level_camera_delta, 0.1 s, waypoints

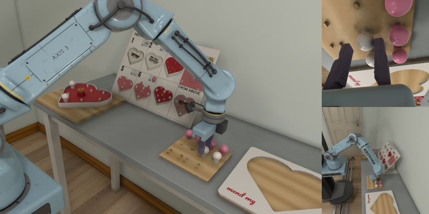R 173 458 639, 0 100 -1, 62 1 79, 34. Base. Camera 1303, 3 47 88, 100 -6 0

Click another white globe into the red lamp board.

R498509499500501500500 B500500500
